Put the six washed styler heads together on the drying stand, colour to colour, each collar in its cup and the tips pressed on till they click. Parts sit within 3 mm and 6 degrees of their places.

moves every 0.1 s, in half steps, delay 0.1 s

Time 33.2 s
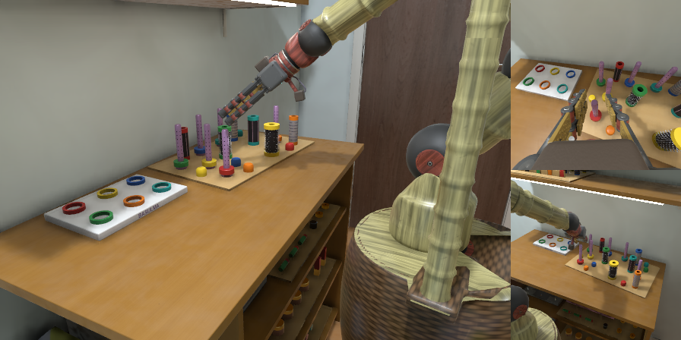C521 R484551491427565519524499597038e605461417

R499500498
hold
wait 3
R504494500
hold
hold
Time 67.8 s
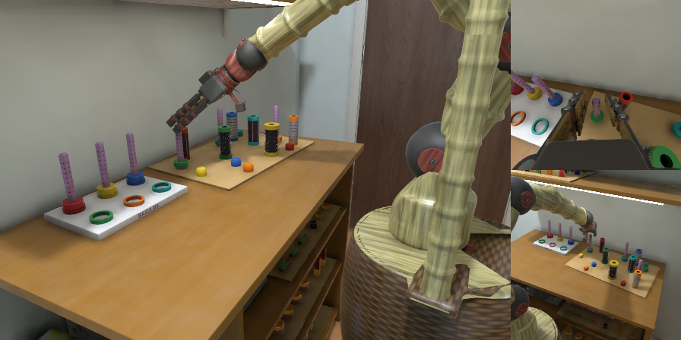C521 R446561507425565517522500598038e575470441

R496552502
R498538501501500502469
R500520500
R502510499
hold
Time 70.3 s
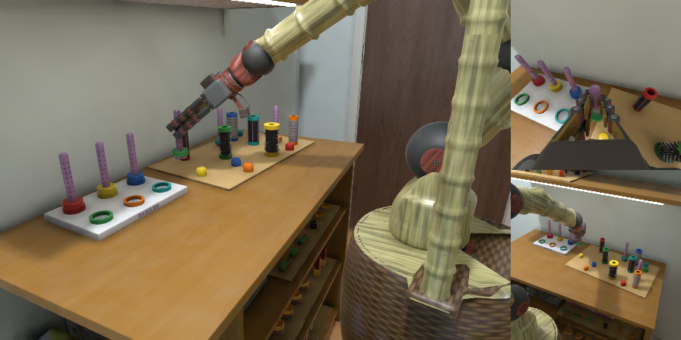C521 R449558488423563510513499599016e583470434

R481472393499478498500
R470484393498478496500
R464492394498476496500
R458496394499476498500
R456500395499478498500
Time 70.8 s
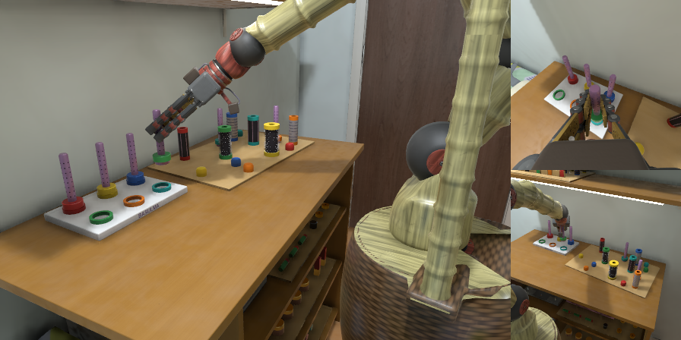C521 R442554461424565496494499600016e585466431

R451502399497480499500
R446506403498480501500
R440510408498482501500
R440510415499484503500
R446508429499488503500
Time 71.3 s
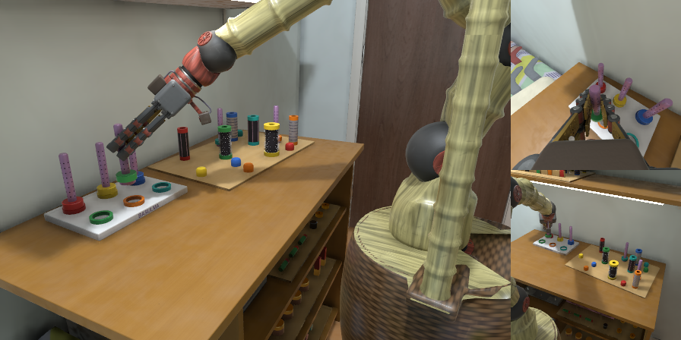C521 R428556436427566484478500598016e574467431

R457508444499490503500
R472502464499492503500
R483500479
R492496492499498503500
hold
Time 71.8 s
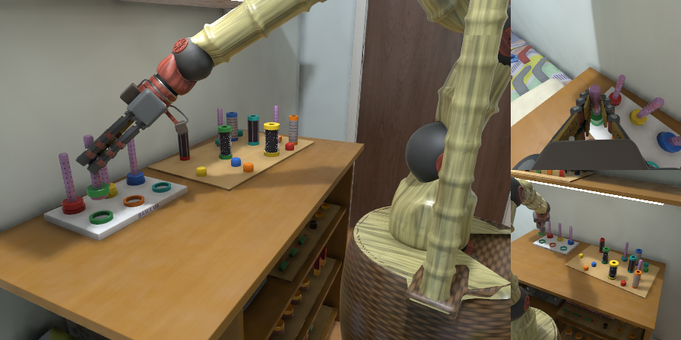C521 R419558425427565478471500596016e565470431

hold
R503498501
hold
R502506499
R502516499
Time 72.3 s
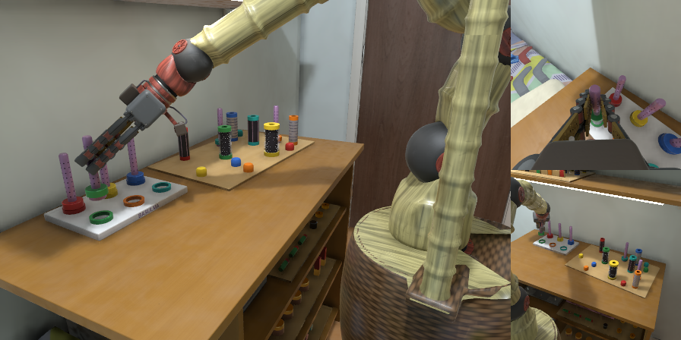C521 R418558425427564478471500596016e564471431

R503530501
R501536502
R503538501
R502530499
R504520500
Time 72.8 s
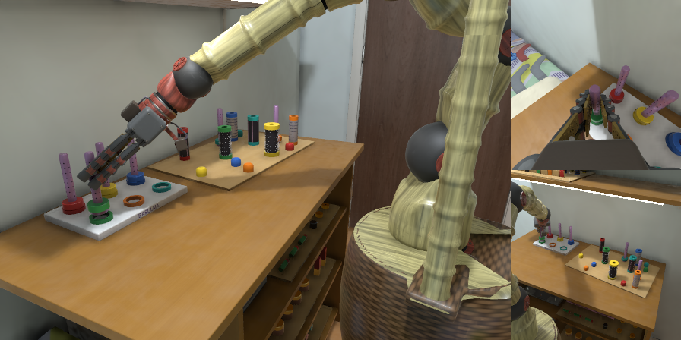C521 R418568425427565478471500596016e562476431

R504512500
R503510501
R502506499
hold
hold
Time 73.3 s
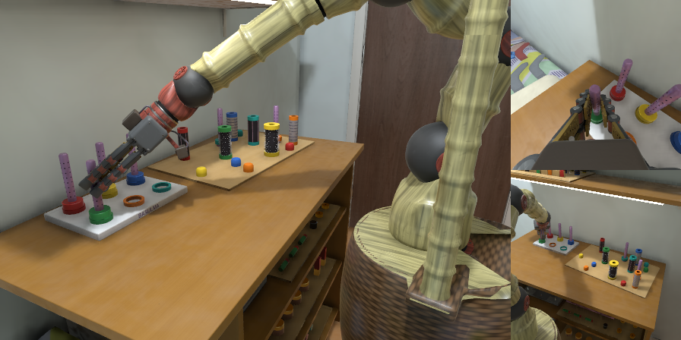C521 R418571425427564478471500596016e561478431

R503500501
hold
R503500501500500500517
hold
hold
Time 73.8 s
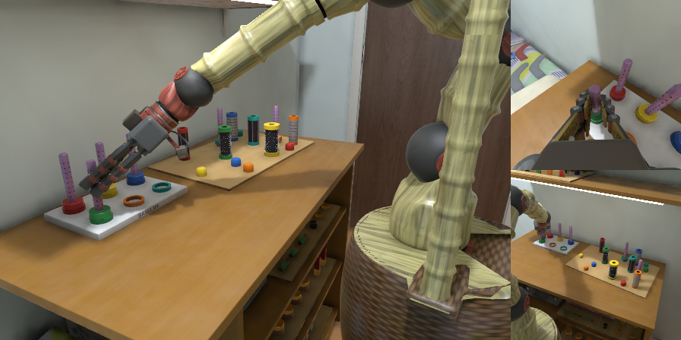C521 R418571425426564478471500596016e561478431

hold
hold
hold
hold
hold
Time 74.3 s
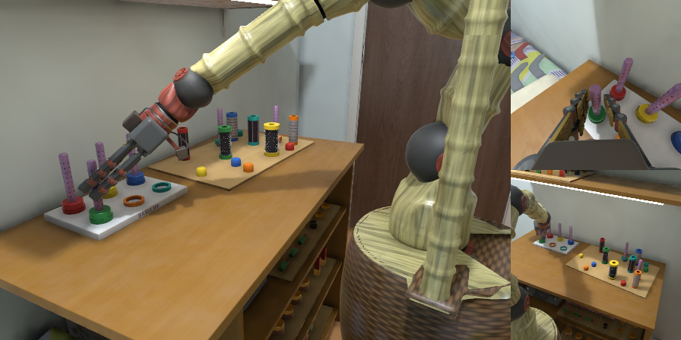C521 R418571425427564478471500596033e561478431

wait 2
R518494506
R533492512500502500500
R550488520500504500500
R558486530500506500505
R566484548499508498500
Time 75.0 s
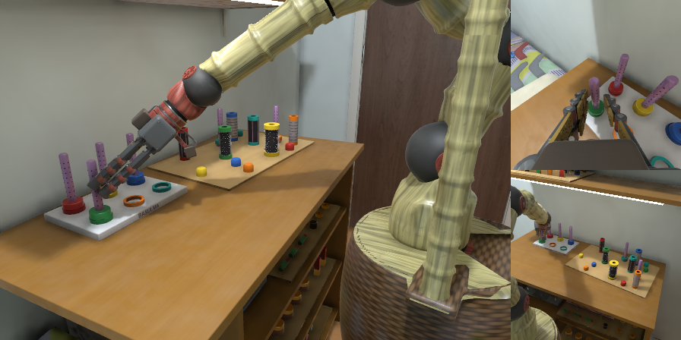C521 R424570427426564479473499596033e567477431

R571482566499512498500
R572482583501516497500
R567482593501518497500
R558482601501520497500
R551482606501522497500
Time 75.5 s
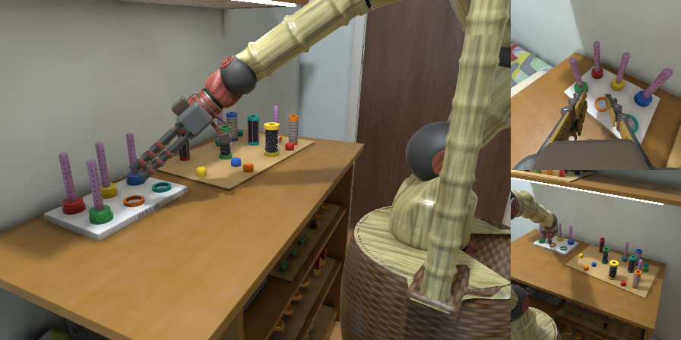C521 R441567444425565487483500599038e583474430

R547482611501524497500
R545484613501524497500
R542484615501524497500
R537482614501524497500
R534482616499524498500
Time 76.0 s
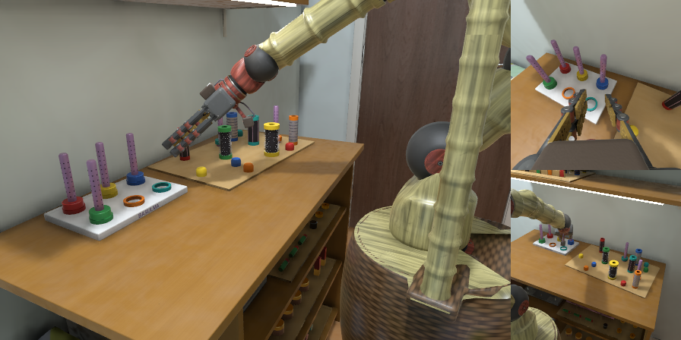C521 R452563472425566502502500600038e588471430

R532482617499524498500
R530480618502524499500
R526476617502524499500
R526478617502522499500
R526478617500522500500
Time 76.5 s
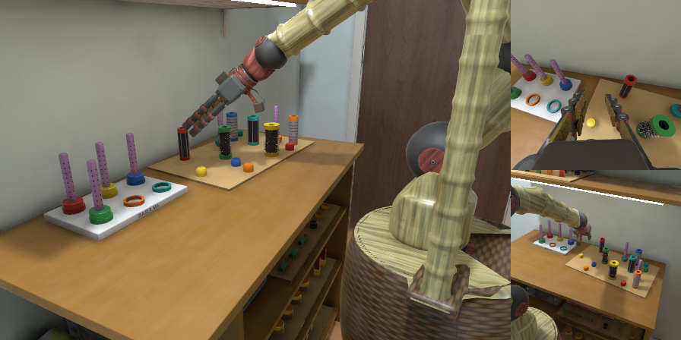C521 R460558504428567517524500597038e585468434

R526478617501522502500
R526478617503522501500
R527482617503520503500
R527482617503520503500
R528484614501520502500
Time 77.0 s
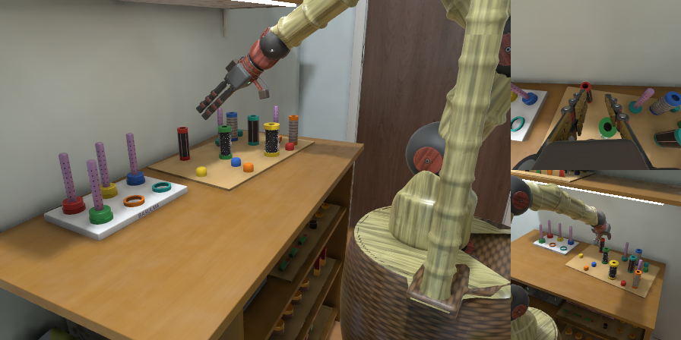C521 R466554530431566529538500592038e580468441

R527482610503518501500
R523486595503514501500
R519488577503512503500
R512488554
R507490532503506501500
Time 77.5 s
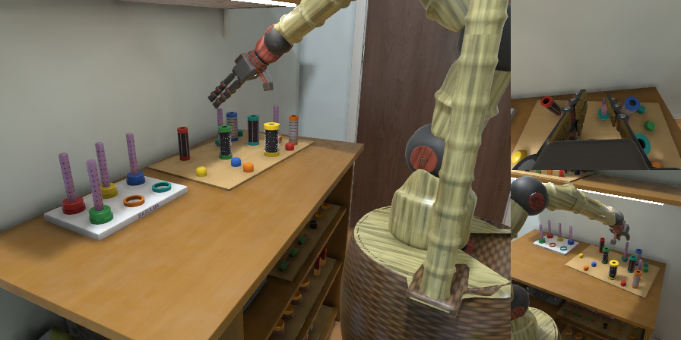C521 R471551556434565538550500586038e575469451

R504494514
hold
hold
hold
R502498499
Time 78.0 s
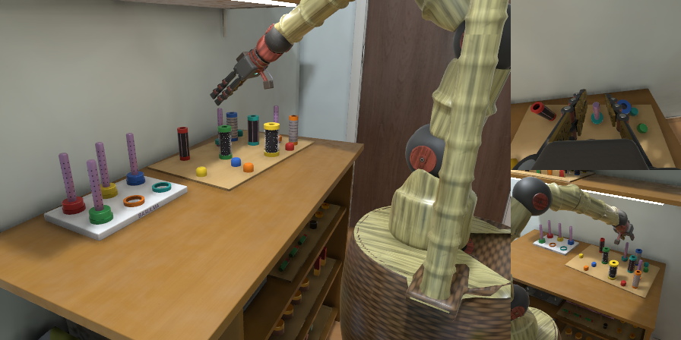C521 R472550560435564540553500585038e575469453

hold
R501498497
hold
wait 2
R500508500
R498524501
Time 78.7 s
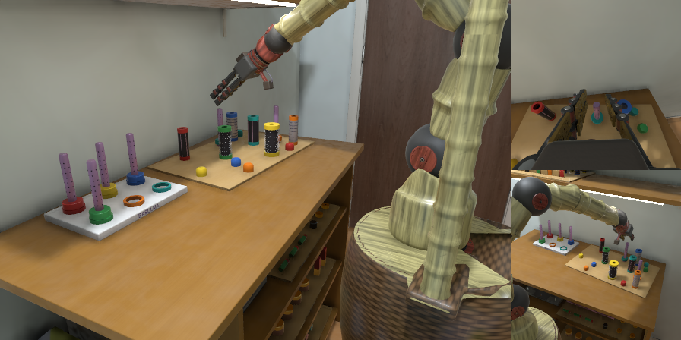C521 R472551560435564541553500585038e575469453

R496546502e485514521
R495560504e479520526
R493570505
R494568502
R496550502
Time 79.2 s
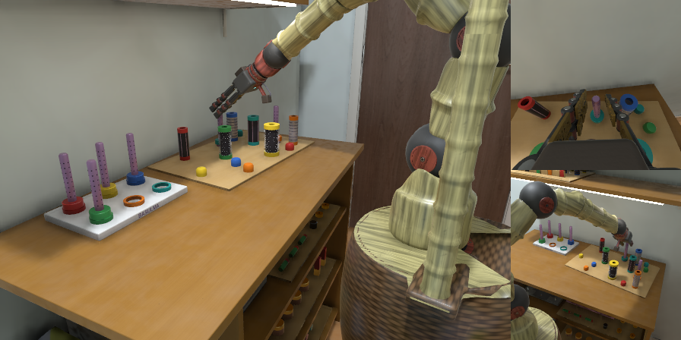C521 R470563561435564540552500585038e571474457

R498536501500500500469
R498520501
R500510500
R501502497
hold
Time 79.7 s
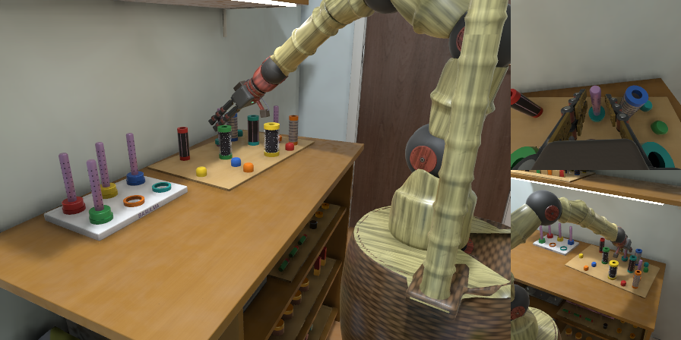C521 R469573562435564540552500585036e569480459

hold
hold
hold
hold
hold
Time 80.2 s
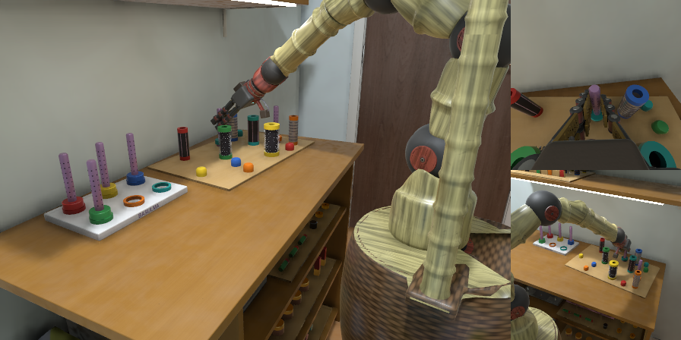C521 R469573562435564540552500585017e569480459

hold
hold
hold
R504488498
R507478495
R507468491501500502500
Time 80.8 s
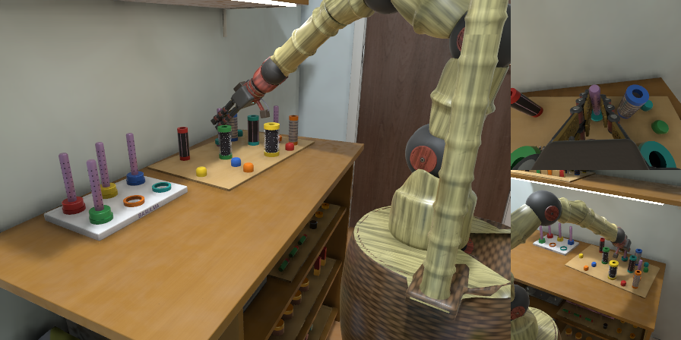C521 R469573562435564540552500585016e570479459

R505466487
R502468484
R500470478500498500500
R494464470501494502500
R489456459501492502500
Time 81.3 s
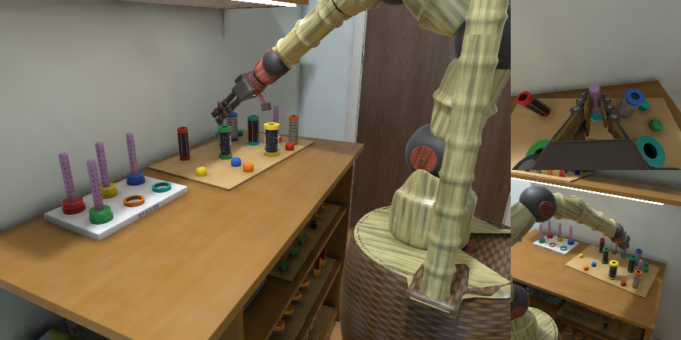C521 R470566558434564540552500585016e572475455

R482450436502490504500
R474448418500486504500
R470450402500484504500
R470456398499482503500
R475462393500482500500
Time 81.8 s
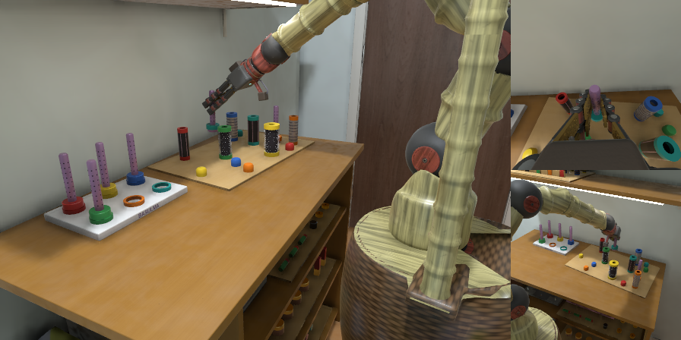C521 R465554541429561534544500590016e577471445

R478468392497480499500
R484474390497480499500
R486478389497480499500
R488482388497480499500
R489488385497480497500
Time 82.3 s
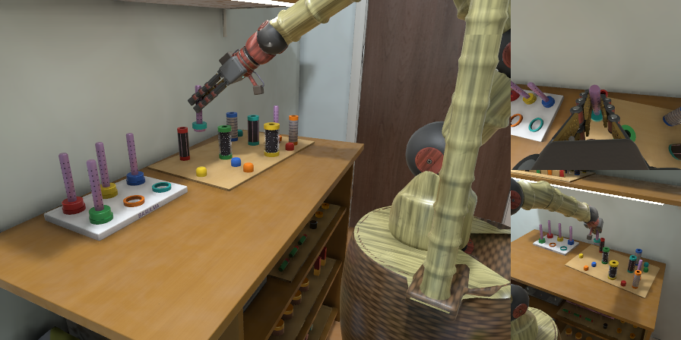C521 R459547513425562523529500596016e585467434

R487494386497480497500
R485500387499478498500
R479510389499478498500
R475518393497478499500
R467528401497478497500
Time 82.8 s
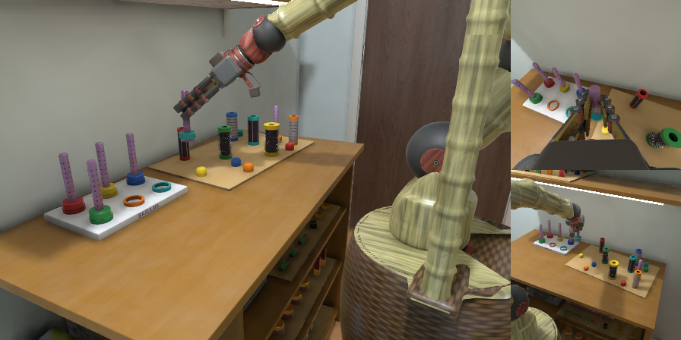C521 R455547484423564509512501599016e592465429

R459536413497480499500
R455536434499484498500
R456532458500488500500
R467522479
R479516491
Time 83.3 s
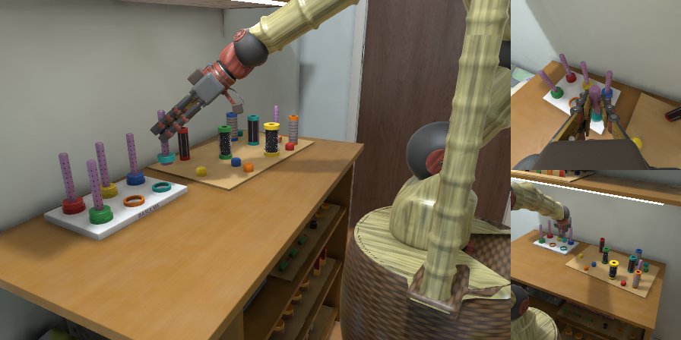C521 R444555465424565497498501600016e585468431

hold
hold
hold
hold
R501498502
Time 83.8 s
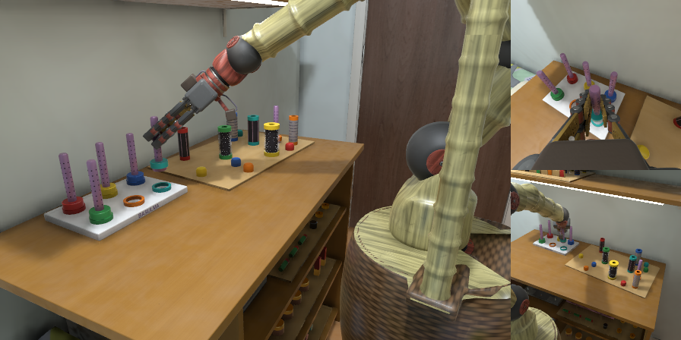C521 R441558464424565497497501600016e582469432

R501502502
R501510502
R503522501
R503536501
R503540501
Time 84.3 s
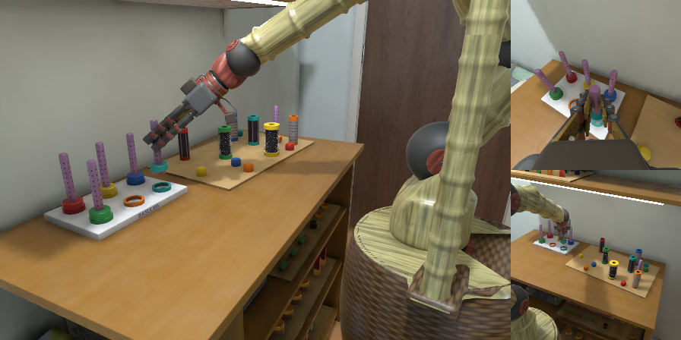C521 R441560464424565497497501600016e581470432

R503536501
R503524501
R504518500
R502512499
R502510499
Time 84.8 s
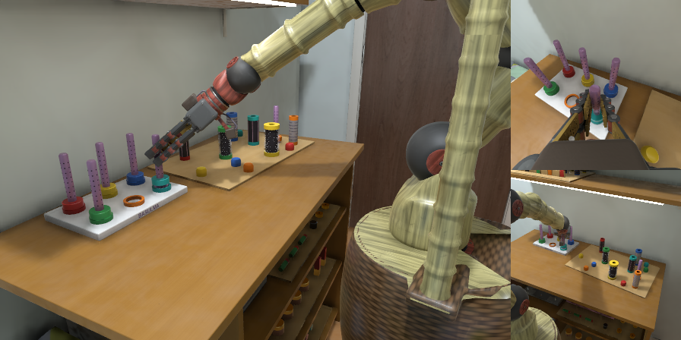C521 R441569464424565497497501600016e579475433

R502502499
hold
R503500501
hold
hold
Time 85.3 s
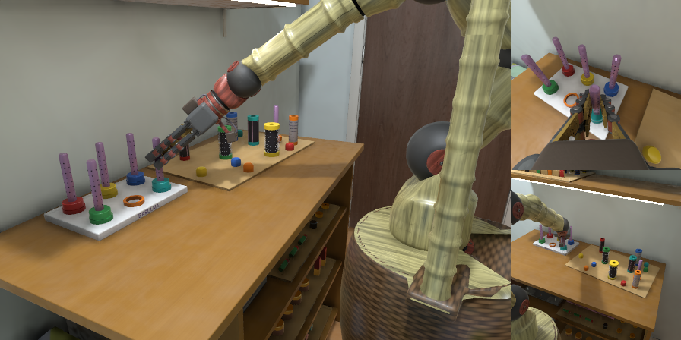C521 R441571464424565497497501600016e579476433

R503496501
hold
hold
hold
R502496499501500502517
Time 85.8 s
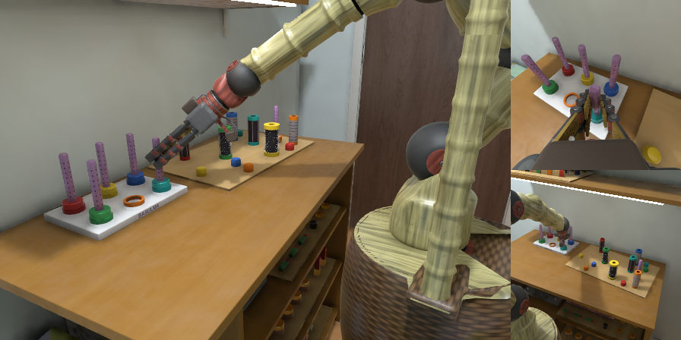C521 R441571464424565497497501600016e579476433

hold
hold
hold
hold
R504496500
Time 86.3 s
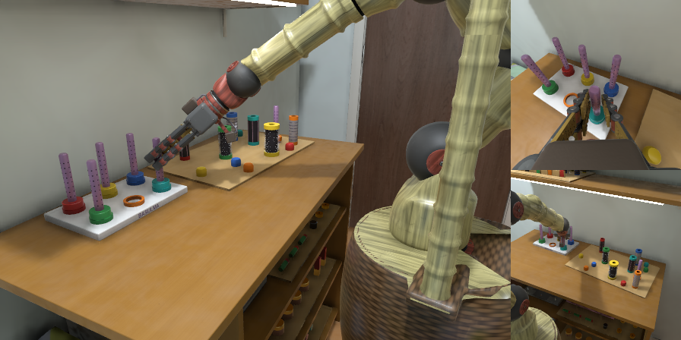C521 R441571464424564497497501600028e579477433

hold
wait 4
R503496501
R503494501497498499500
hold
R503496501500500500500
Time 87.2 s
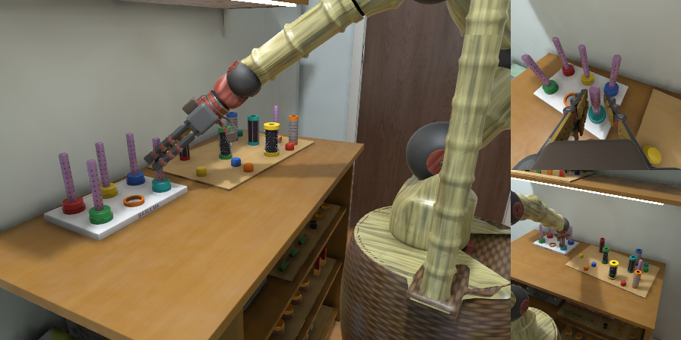C521 R441571464424565496496502600033e579476433

hold
R504496500
R514496503
R529496503500502500500
R550492505500504500500
